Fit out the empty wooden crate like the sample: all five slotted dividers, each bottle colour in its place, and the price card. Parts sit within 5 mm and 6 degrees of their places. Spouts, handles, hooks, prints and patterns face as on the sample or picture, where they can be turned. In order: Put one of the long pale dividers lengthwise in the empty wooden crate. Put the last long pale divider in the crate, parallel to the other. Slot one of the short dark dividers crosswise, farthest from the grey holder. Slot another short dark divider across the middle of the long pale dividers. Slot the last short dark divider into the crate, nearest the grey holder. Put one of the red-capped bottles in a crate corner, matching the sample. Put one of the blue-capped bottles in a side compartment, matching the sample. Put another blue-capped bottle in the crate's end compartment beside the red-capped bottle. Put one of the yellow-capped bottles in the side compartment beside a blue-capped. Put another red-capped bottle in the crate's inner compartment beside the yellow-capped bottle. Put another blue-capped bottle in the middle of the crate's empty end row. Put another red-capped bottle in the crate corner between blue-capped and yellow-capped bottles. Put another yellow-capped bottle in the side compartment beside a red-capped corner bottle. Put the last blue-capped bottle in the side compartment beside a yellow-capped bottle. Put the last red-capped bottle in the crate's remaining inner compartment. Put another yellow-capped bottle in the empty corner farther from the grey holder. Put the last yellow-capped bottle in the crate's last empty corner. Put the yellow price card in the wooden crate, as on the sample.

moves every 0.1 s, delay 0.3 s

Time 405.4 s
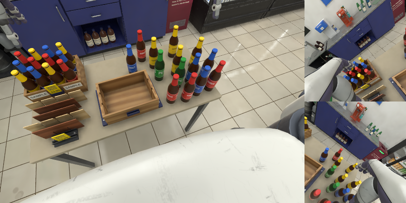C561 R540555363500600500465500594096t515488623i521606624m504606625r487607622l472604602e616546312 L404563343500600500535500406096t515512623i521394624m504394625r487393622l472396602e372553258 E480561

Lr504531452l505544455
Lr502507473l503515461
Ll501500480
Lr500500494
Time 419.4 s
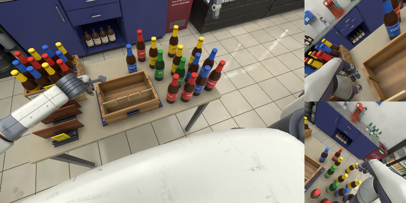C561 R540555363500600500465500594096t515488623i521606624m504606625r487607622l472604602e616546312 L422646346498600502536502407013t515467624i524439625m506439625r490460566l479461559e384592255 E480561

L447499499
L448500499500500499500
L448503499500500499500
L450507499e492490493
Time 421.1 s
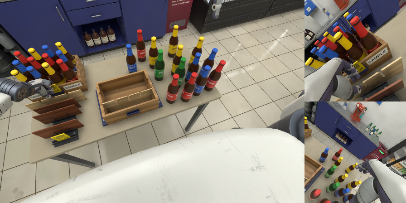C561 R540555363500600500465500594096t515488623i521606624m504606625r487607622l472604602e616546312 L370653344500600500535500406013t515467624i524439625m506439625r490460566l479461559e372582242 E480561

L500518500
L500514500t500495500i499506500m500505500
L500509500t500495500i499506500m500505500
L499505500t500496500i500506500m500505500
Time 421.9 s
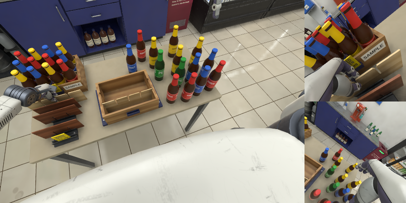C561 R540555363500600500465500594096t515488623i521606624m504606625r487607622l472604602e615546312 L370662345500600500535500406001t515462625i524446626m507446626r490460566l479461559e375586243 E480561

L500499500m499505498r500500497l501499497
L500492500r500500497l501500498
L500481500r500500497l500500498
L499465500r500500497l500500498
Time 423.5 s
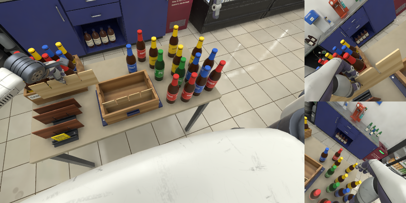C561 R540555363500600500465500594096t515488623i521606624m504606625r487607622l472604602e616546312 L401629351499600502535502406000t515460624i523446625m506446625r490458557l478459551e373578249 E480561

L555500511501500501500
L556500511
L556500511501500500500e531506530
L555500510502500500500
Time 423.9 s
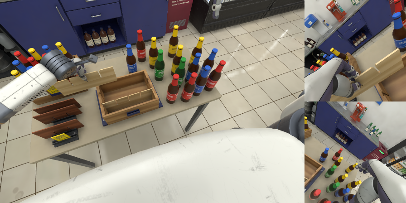C561 R540555363500600500465500594096t515488623i521606624m504606625r487607622l472604602e616546312 L424629355498600504535504407000t515460624i523446625m506446625r490458556l478459551e382582261 E480561

L553500510
L547503509501500500500
L537506508
L525508505501500500500
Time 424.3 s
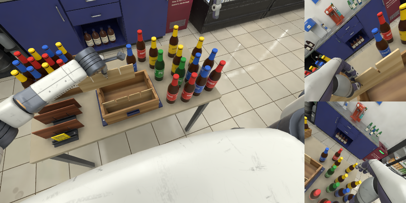C561 R540555363500600500465500594096t515488623i521606624m504606625r487607622l472604602e616546312 L448629360498600506535506407000t515460624i523446625m506446625r490458556l478459551e396586274 E480561

L512509502e509502504
L503506500
hold
hold
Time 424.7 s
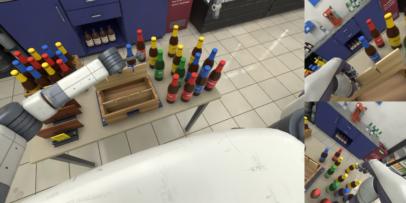C561 R540555363500600500465500594096t515488623i521606624m504606625r487607622l472604602e615546311 L461632363498600506535507407000t515460624i523446625m506446625r490458556l478459551e408589281 E480561

L500500500
L500501500
L500504499500500499500
L500507498501500498500
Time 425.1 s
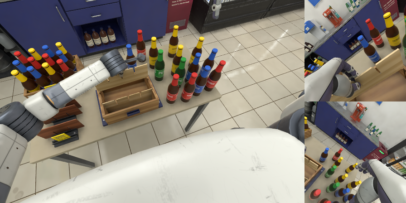C561 R540555363500600500465500594096t515488623i521606624m504606625r487607622l472604602e616546312 L462633363498600507535507407000t515460624i523446625m506446625r490458556l478459551e408589281 E480561

L500508498
L500507499t500490497m500506497r500499499
L500505500
L500505500
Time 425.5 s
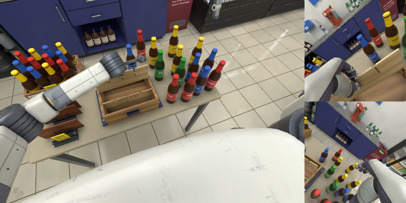C561 R540555363500600500465500594096t515488623i521606624m504606625r487607622l472604602e616546312 L462636362500600507535507407000t515460624i523446625m506446625r490458556l478459551e408590280 E480561

L498504499
L497504499
L498504500
L500505500499500502500
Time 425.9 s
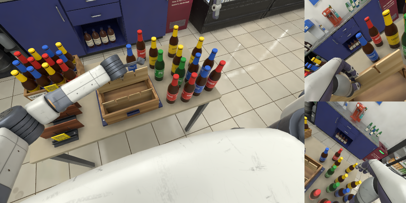C561 R540555363500600500465500594096t515488623i521606624m504606625r487607622l472604602e616546311 L462638362500600507535507407000t515460624i523446625m506446625r490457556l478459551e408591279 E480561

L502507500499500503500
L502508501499500503500
L501506501499500502500
L501502501
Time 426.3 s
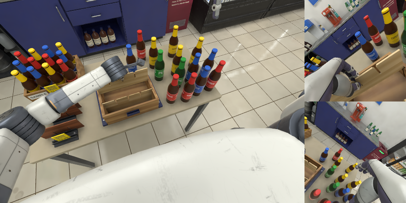C561 R540555363500600500465500594096t515488623i521606624m504606625r487607622l472604602e615546312 L462639362499600507535507407000t515460624i523446625m506446625r490457556l478459551e408592279 E480561

hold
hold
hold
hold
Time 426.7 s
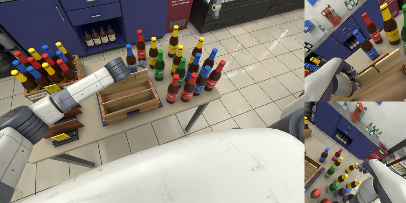C561 R540555363500600500465500594096t515488623i521606624m504606625r487607622l472604602e616546311 L462641362496600506535507407000t515460624i523446625m506446625r490457556l478459551e411592280 E480561

L500507500
L500515500500500499500
L500520499
L500520500500500499500
L500520500e503504498
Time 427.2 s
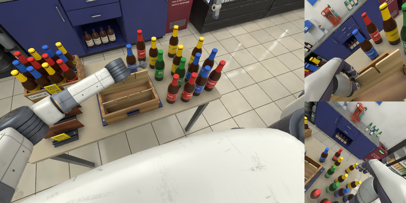C561 R540555363500600500465500594096t515488623i521606624m504606625r487607622l472604602e616546312 L462643362496600506535507407000t515460624i523446625m506446625r490457556l478459551e411593280 E480561

L499520500
L499523500
L500526499
L500521500
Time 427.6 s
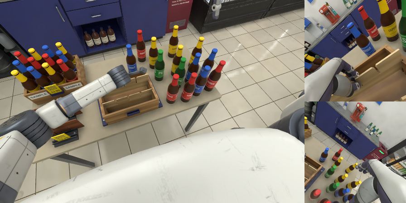C561 R540555363500600500465500594096t515488623i521606624m504606625r487607622l472604602e616546312 L462652362497600506535506407000t515460624i523446625m506446625r490457556l478459551e412596278 E480561

L501515500t501492497i500504498m500504498
L500508500500500500500t500497499i500501499m500501499
Lt500501500i500499500m500499500
L500501500t500503500i500497500m500497500
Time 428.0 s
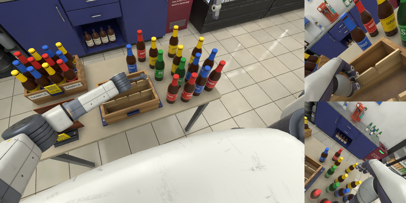C561 R540555363500600500465500594096t515488623i521606624m504606625r487607622l472604602e616546311 L462661362497600506535506407000t515460624i523446625m506446625r490457556l478459551e415599277 E480561

Lt500504500i500496500m500496500
Li499497500
Li500498500r500502502l500501501
Lt500501500r500501504l500501503
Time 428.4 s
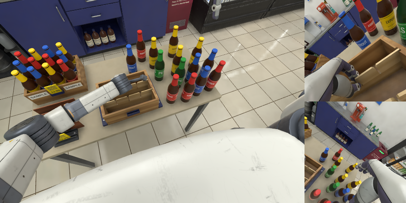C561 R540555363500600500465500594096t515488623i521606624m504606625r487607622l472604602e616546312 L462663362497600506535506407004t515462624i524444625m506444625r490457556l478459551e416600277 E480561

L500498500t500502500i501499500m500499500r500503505l501502507
L500492500r500501506
L499483500t500502500i500498500m500498500l500501503
L495469499r500500504l500500502e486487504
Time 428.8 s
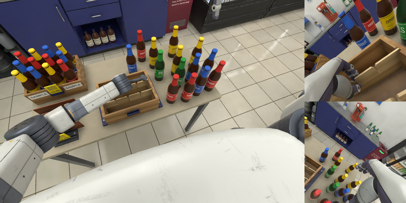C561 R540555363500600500465500594096t515488623i521606624m504606625r487607622l472604602e616546312 L462663362497600505535506407009t515465624i524441625m506441625r490459559l478460554e416600277 E480561

L487460496r500500502l500500502
L472468491499500500500r500500502
L457484486
L448495484499500499500r500500501e460491476
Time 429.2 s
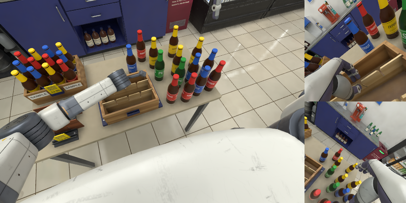C561 R540555363500600500465500594096t515488623i521606624m504606625r487607622l472604602e616546311 L461653362497600506535506407013t515467624i524439625m506439625r490460564l478461558e413597277 E480561

L447499484499500499500
L448500484499500499500
L449500484
L448500484498500500500e469487471
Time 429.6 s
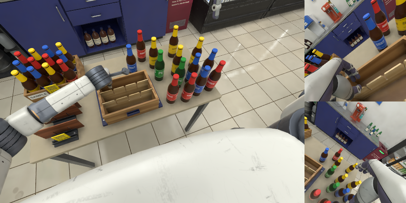C561 R540555363500600500465500594096t515488623i521606624m504606625r487607622l472604602e616546312 L443647356498600505535505407013t515467624i524439625m506439625r490460566l479461559e398593271 E480561

L447500484e471485471
L447500484e474485470
L447500483499500499500
L449500484
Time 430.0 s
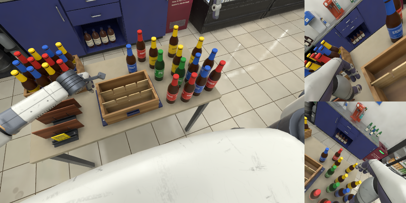C561 R540555363500600500465500594096t515488623i521606624m504606625r487607622l472604602e616546312 L421646349498600503535503406013t515467624i524439625m506439625r490460566l479461559e384588258 E480561

L448500484
L449503484499500500500
L450506484
L456509487e491489483
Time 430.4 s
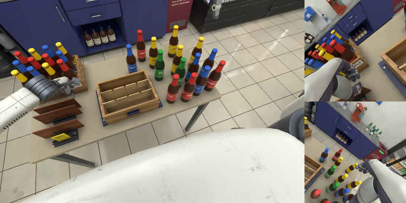C561 R540555363500600500465500594096t515488623i521606624m504606625r487607622l472604602e616546312 L399647342499600502535502406013t515467624i524439625m506439625r490460566l479461559e374583245 E480561

L464511489499500500500
L477510493
L487508496
L494504498
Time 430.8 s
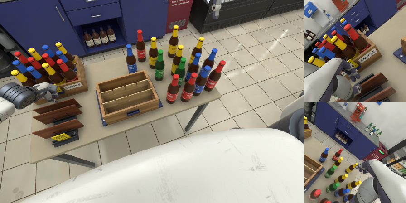C561 R540555363500600500465500594096t515488623i521606624m504606625r487607622l472604602e616546312 L377650336500600500535501406013t515467624i524439625m506439625r490460566l479461559e368577235 E480561

hold
hold
hold
L500505500
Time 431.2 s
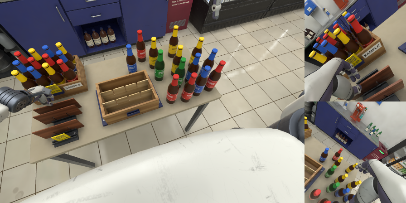C561 R540555363500600500465500594096t515488623i521606624m504606625r487607622l472604602e616546311 L373652334500600500535500406013t515467624i524439625m506439625r490460566l479461559e368577234 E480561

L500511500
L500516500
L500519501t500496500i500504500m500505500
L501518500
L500514500t500496500i500504500m500505500
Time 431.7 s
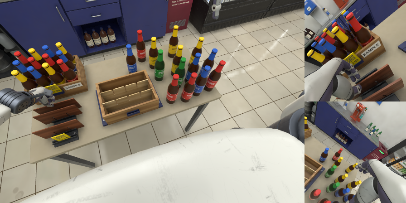C561 R540555363500600500465500594096t515488623i521606624m504606625r487607622l472604602e616546311 L373655335500600500535500406013t515467624i524439625m506439625r490460566l479461559e368578234 E480561

L500508500t500496500i500505500m500505500
L500505500t500496500m500505500
L500503500t500496500i500505500m500503500
Lt500497499i500501500m500502499
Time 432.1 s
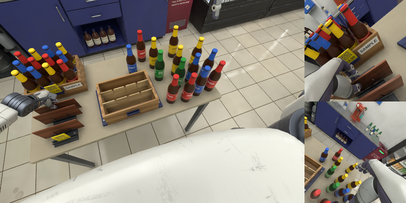C561 R540555363500600500465500594096t515488623i521606624m504606625r487607622l472604602e616546311 L373662335500600500535500406004t515463624i524443625m506444625r490460566l479461559e370582235 E480561

Lt501490496i499503498m499504497r500500498l500500499
Lt502485494i498506497m499507496r500500497l501500497
Lt502484494
Li498507497r500500497l501499497
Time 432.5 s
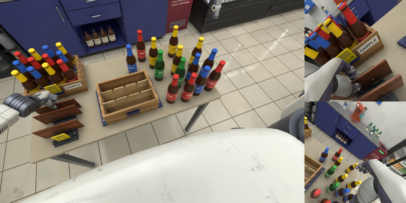C561 R540555363500600500465500594096t515488623i521606624m504606625r487607622l472604602e616546312 L373662335499600500535500406001t515462625i524446626m507446626r490460566l479461559e370582236 E480561

L500496500m499508496r500500497l501499498
L500488500l500500498
L500474501r500500497l500500498
L500461500
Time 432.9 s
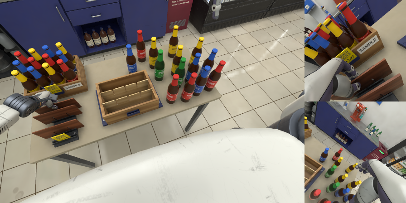C561 R540555363500600500465500594096t515488623i521606624m504606625r487607622l472604602e616546311 L374662334499600500535500406000t515461624i523446625m506446625r490460561l479460555e370582236 E480561

L501451500m500507497r500499497l500499498e489476492
L503447500
L509451502500503499500
L518461505500507499500r499499499l500499499
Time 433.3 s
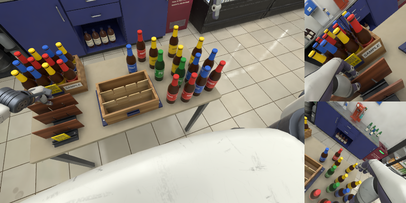C561 R540555363500600500465500594096t515488623i521606624m504606625r487607622l472604602e616546311 L374650335499600500535500406000t515461624i523446625m505447625r490460559l479460553e369578234 E480561

L528475507500512499500
L536487509500516499500
L541495510500518500500r500499499l500499499
L544499511501519500500
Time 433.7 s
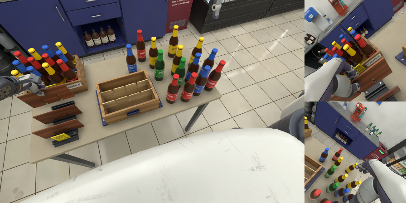C561 R540555363500600500465500594096t515488623i521606624m504606625r487607622l472604602e616546312 L381631336500600501526500403000t515461624i523446625m506447625r490459557l478459552e365570233 E480561

L545500511501519499500e505502517
L545500511501519499500e506501520
L545499511501519499500
L545500511501519499500
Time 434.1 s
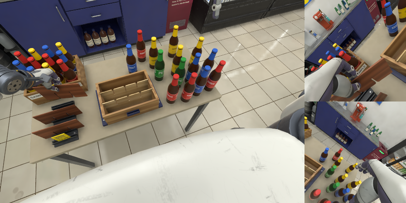C561 R540555363500600500465500594096t515488623i521606624m504606625r487607622l472604602e616546312 L397629340500600501502501400000t515461624i523446625m506447625r490458556l478458551e367571237 E480561

L545500511501519499500
L545500511501519499500
L545500511501519499500
L545500510501518500500
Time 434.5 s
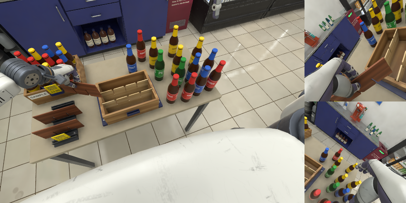C561 R540555363500600500465500594096t515488623i521606624m504606625r487607622l472604602e616546312 L418629345502600502471503404000t515461624i523446625m506447625r490458556l478458551e371573249 E480561

L545500510501519500500e517501528
L544500511501519499500
L545499511501519499500t501486495r500499500
L546500510500518499500
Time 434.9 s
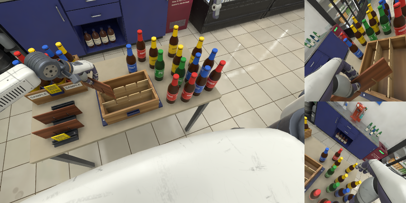C561 R540555363500600500465500594096t515488623i521606624m504606625r487607622l472604602e616546312 L435629349503600502449504414000t515461624i523446625m506447625r490458556l478458551e376574257 E480561

L545499511501518499500
L545500511501519500500
L545500511501519500500
L546500511501518499500
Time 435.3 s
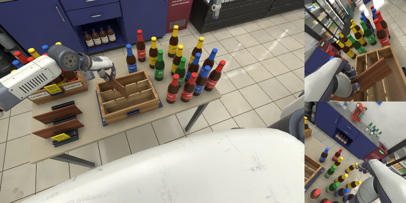C561 R540555363500600500465500594096t515488623i521606624m504606625r487607622l472604602e616546312 L456629354505600502425505434000t514461624i523446625m506447625r490457556l478458551e388576272 E480561

L541502510501516499500e534502524
L533505507501514500500
L520507505501510500500
L511508502
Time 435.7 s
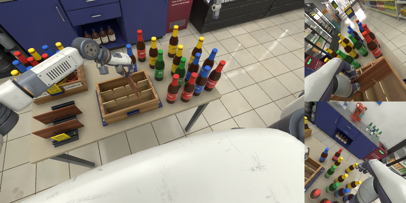C561 R540555363500600500465500594096t515488623i521606624m504606625r487607622l472604602e616546312 L473629358506600502412506453000t514461624i523446625m506447625r490457556l478458551e399578281 E480561

L504507501500502500500
hold
hold
hold
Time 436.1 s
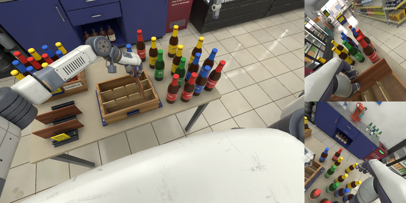C561 R540555363500600500465500594096t515488623i521606624m504606625r487607622l472604602e616546312 L481633360506600502407507465000t514461624i523446625m506447625r490457556l478458551e409580286 E480561

L498505502499501501500
L497509503497502502500
L499509502
L500507501
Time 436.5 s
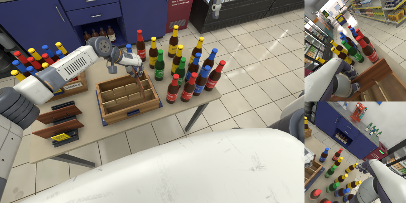C561 R540555363500600500465500594096t515488623i521606624m504606625r487607622l472604602e616546312 L481633360506600502406506465000t514461624i523446625m506447625r490457556l478458551e410580287 E480561

L500506500
L499504500i499506498
L499503502
L499503503
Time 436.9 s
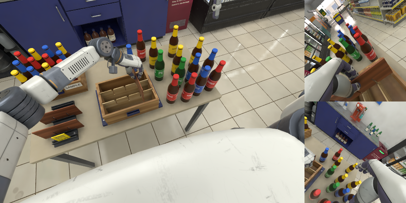C561 R540555363500600500465500594096t515488623i521606624m504606625r487607622l472604602e616546311 L481637361505600499406504467000t514461624i523446625m506447625r490457556l478458551e412581287 E480561

L500504501501501500500
L501505499502501501500
L501507497503500502500
L502508495504500502500
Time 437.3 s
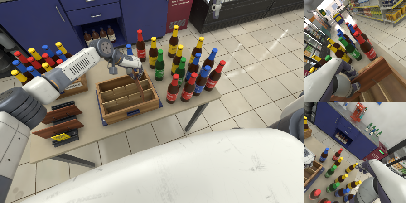C561 R540555363500600500465500594096t515488623i521606624m504606625r487607622l472604602e616546312 L480638362505600499406504467000t514461624i523446625m506447625r490457556l478458551e413581288 E480561

L501506496503500501500
hold
hold
hold
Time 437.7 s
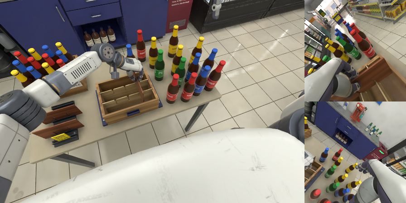C561 R540555363500600500465500594096t515488623i521606624m504606625r487607622l472604602e616546312 L481641360502600504405503468000t514461624i523446625m506447625r490457556l478458551e412583286 E480561

L500507500500500499500
L500514499
L500519499499501499500
L500520500
L501520501500500499500e507507499
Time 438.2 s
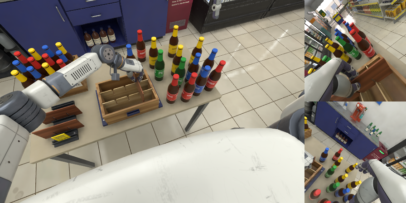C561 R540555363500600500465500594096t515488623i521606624m504606625r487607622l472604602e616546312 L481643360503600504406504467000t514461624i523446625m506447625r490457556l478458551e412584286 E480561

L501521500
L500523499
L500525499
L500522499
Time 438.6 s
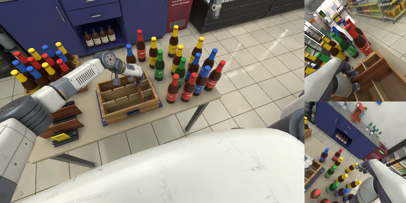C561 R540555363500600500465500594096t515488623i521606624m504606625r487607622l472604602e616546312 L481651360504600503405505468000t514461624i523446625m506447625r490457556l478458551e415588285 E480561

L500515500t500489496i499505498m500506497
L500508500t500496499i500502499m500502499
L500503500t500501500i500499500m500499500
Lt500503500i500497500m500497500
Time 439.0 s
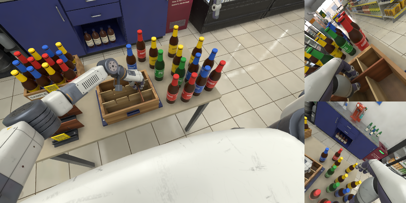C561 R540555363500600500465500594096t515488623i521606624m504606625r487607622l472604602e616546311 L481661360504600503405505468000t514461624i523446625m506447625r490457556l478458551e420593284 E480561

Lt500504500i500496500m500496500
hold
Lt500501500m500497500r500501502l500501502
L500499500t501501500i500498500m500498500r500503504
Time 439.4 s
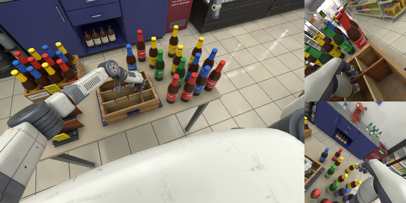C561 R540555363500600500465500594096t515488623i521606624m504606625r487607622l472604602e616546312 L481663360504600504405505468003t514462624i523445625m506445626r490457556l478458551e420593284 E480561

L500492500r500502506l501502505
L500483500t501502500i500498500m500498500r500501504l501503504
L496470499l501502505
L491462497500499500500r500500502l500501504e475481501
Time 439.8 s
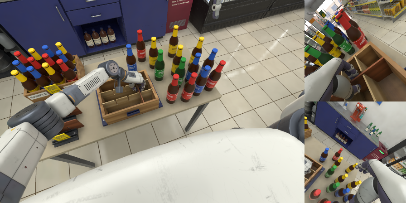C561 R540555363500600500465500594096t515488623i521606624m504606625r487607622l472604602e616546312 L481663360504600503405505468009t514465624i523441625m506441625r490458558l478459552e420593284 E480561

L481468494500493500500t500501500r500500502
L472482490499486500500r500500502
L464493487498482500500r500500502
L460497486499482500500r500500502
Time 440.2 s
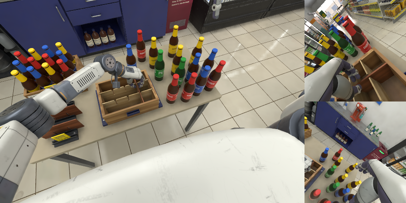C561 R540555363500600500465500594096t515488623i521606624m504606625r487607622l472604602e616546311 L479651360504600504406505467013t515467624i523439625m506439625r490459562l479461558e413588284 E480561

L458500486499482500500
L458501485499482500500
L458501485499481500500e469494472
L459501485499482500500e472493472
